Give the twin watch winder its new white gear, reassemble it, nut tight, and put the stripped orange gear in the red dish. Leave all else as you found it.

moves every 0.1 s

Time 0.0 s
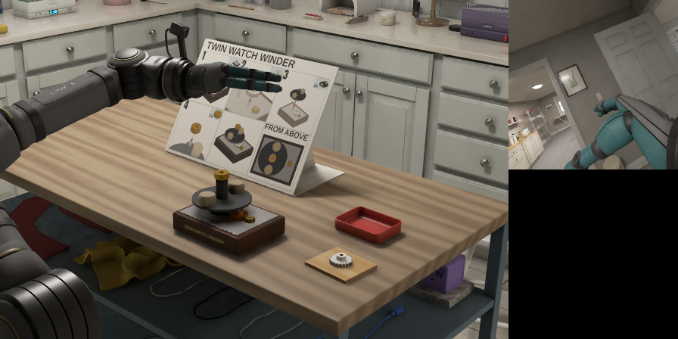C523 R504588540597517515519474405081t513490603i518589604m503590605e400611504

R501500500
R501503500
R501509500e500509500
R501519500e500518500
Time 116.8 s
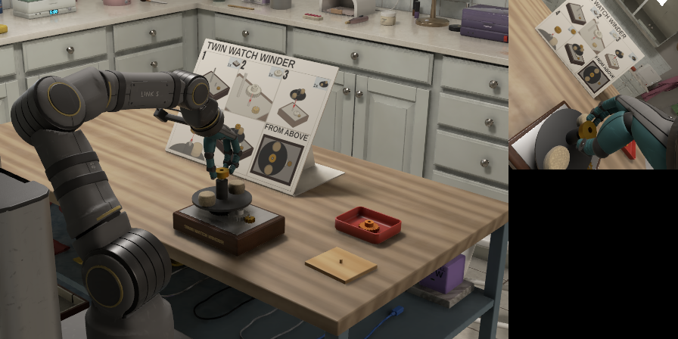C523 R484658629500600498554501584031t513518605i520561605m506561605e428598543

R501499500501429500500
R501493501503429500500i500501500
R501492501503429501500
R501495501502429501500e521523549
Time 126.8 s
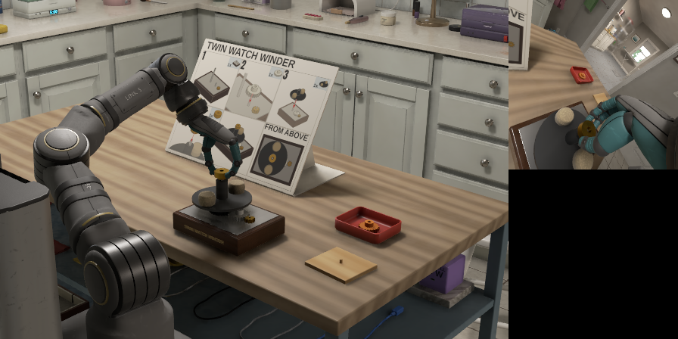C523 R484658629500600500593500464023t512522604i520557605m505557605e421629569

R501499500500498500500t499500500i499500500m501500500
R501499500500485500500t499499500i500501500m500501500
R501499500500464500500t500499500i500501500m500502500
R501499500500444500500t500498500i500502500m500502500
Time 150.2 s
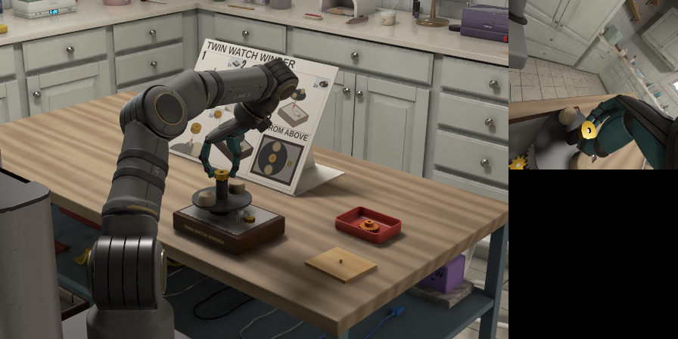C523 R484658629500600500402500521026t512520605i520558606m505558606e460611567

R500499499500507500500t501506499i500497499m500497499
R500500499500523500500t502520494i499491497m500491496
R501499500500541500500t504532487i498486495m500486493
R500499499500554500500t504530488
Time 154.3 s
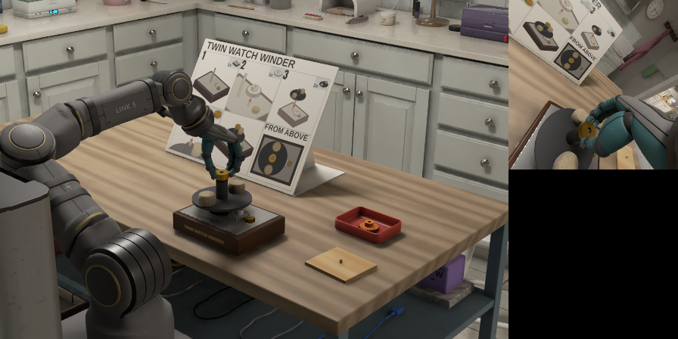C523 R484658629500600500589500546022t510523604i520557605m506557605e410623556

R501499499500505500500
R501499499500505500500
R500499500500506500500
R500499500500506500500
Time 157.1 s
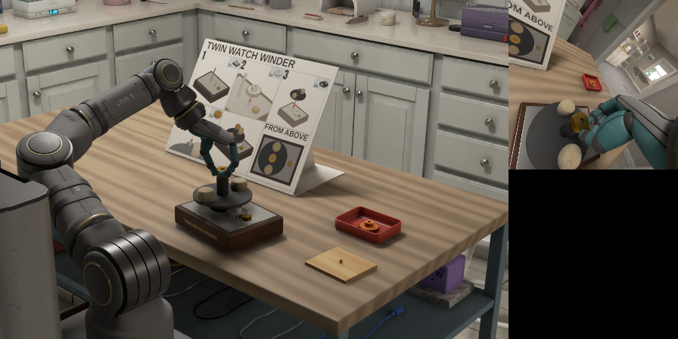C523 R483659628500600499599500484005t520531602i519552604m505543600e416629566

R504499501501516500500t502522491i499485495m500497499
R503499501501516500500t496514495i500495499m500498500
R503500500500513500500t493489505i501506503m501509505
Ri501505502
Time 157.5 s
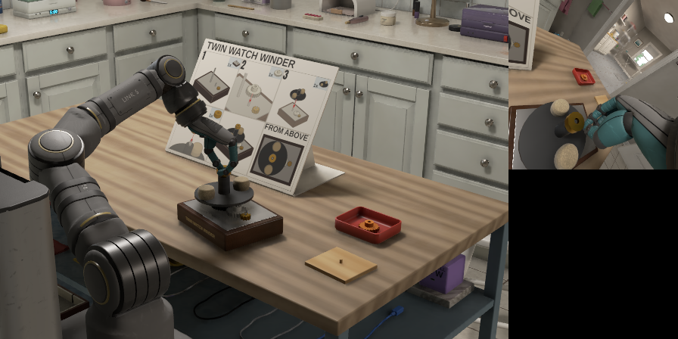C523 R484658628501600500595499468000t518540600i519547604m505541600e420630569

hold
hold
hold
Re501491496
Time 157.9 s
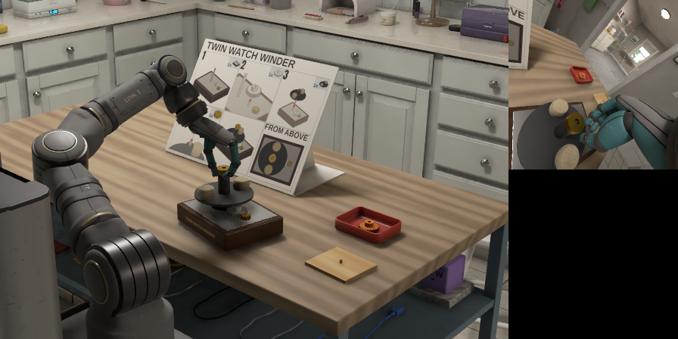C523 R484658628501600500593499464012t513527605i520551605m506552605e420630569

Re504479492
Re508470489
Re512466487
Re515467487
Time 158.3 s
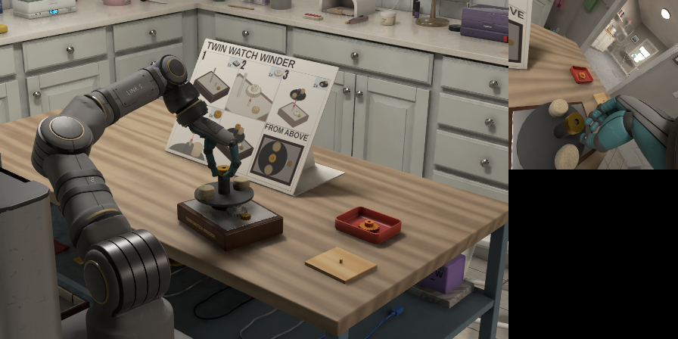C523 R484658628500600499593499464012t513527605i520552605m506552605e423622566

Re518469488
Re521471489
Re523474489
Re524476490
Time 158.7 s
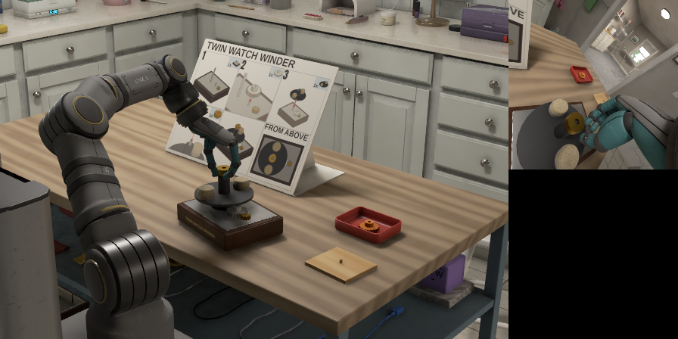C523 R484659628500600499593499464012t513527605i520552605m506552605e430612562

Rt500494500i500506500m500506500e521482493
Rt500489500i500511500m500511500
R501499500t500484500i500516500m500516500
Rt500482500i500518500m500518500
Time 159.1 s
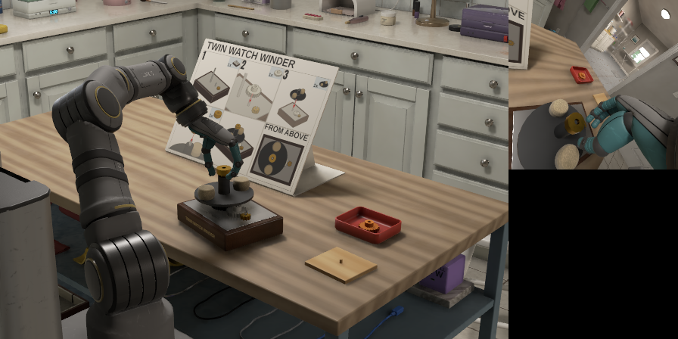C523 R484658628501600500593499464026t513520605i520559605m506559605e435607561

hold
hold
hold
hold
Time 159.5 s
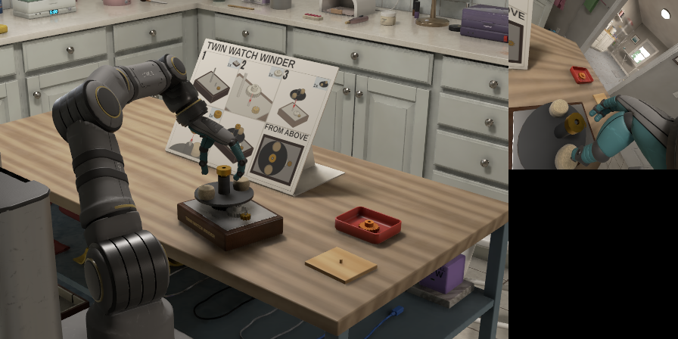C523 R484658629501600500593499464057t513505605i520574605m506574605e435607561

R501499499
hold
R501494499
R501487499
R500477497501499500500
R499469493502497499500
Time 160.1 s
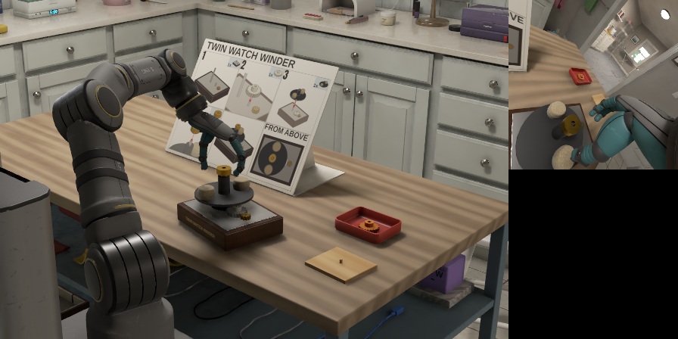C523 R484655628501600500593499464057t513505605i520574605m506574605e435606560

R497464485504490497500
R494465476508482494500e501463443
R493471472510478493500e512458429
R493479472509478493500
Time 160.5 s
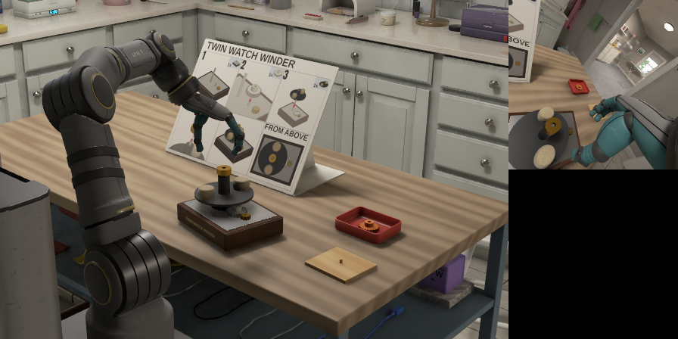C523 R482643622506599509598496480057t513505605i520574605m506574605e436596544

R494486475507481495500
R495490478506482495500e577481447
R494490477506481495500e602495454
R494486476508479494500e605511459
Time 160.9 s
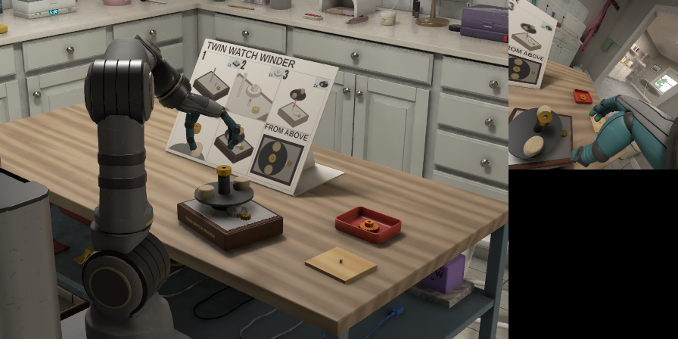C523 R480638614509598518600491502057t513505605i520574605m506574605e459588524

R494480474510478494500e588522460
R494478474511479494500
R496481477509483494500
R498488485506489496500
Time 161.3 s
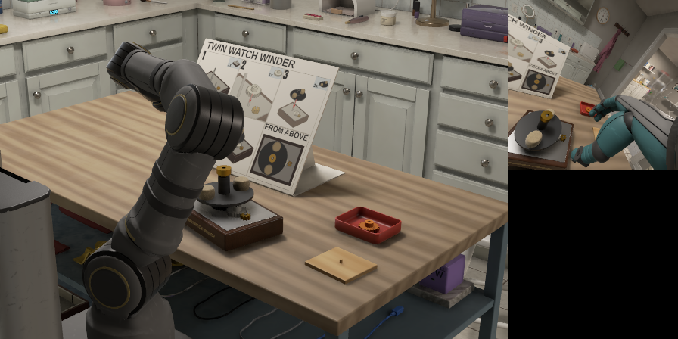C523 R477632606509594532595482525057t513505605i520574605m506574605e485595512

R500494493
hold
hold
hold
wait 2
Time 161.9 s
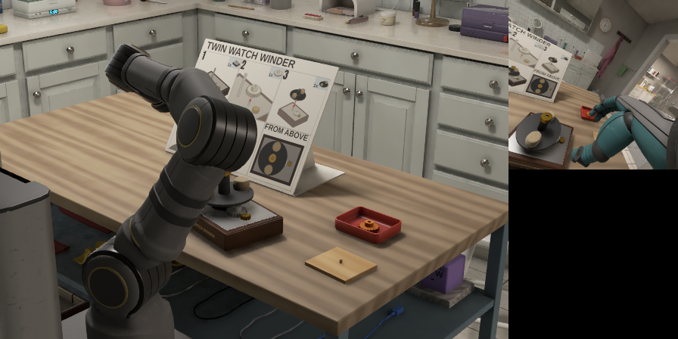C523 R477630604509593535594480529057t513505605i520574605m506574605e487597509

hold
R502501500
hold
hold
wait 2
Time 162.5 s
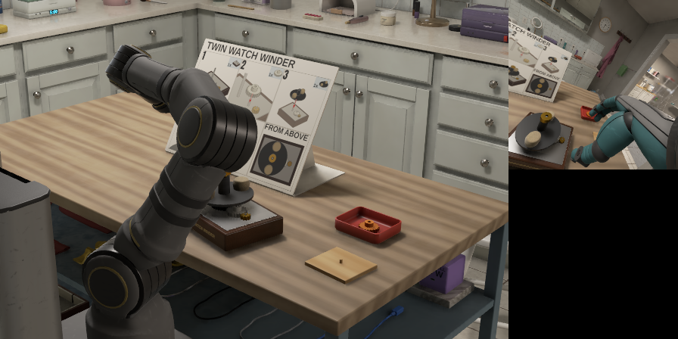C523 R478631604509593535594480529057t513505605i520574605m506574605e487597509

hold
hold
hold
hold
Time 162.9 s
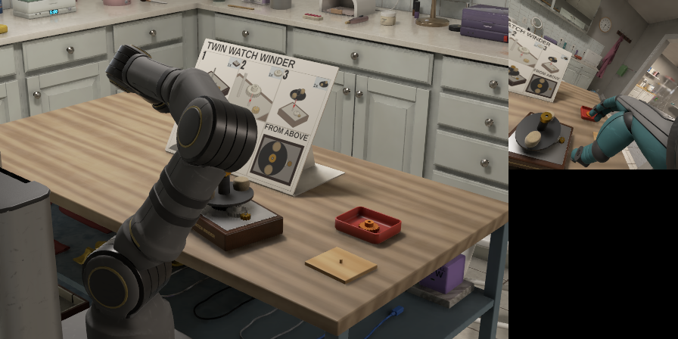C523 R478631604509593535594480529057t513505605i520574605m506574605e487597509

hold
hold
hold
hold
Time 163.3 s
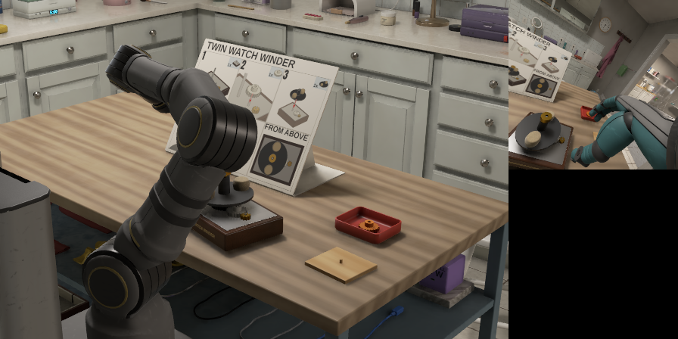C523 R478631604509593535594480529057t513505605i520574605m506574605e487597509

done
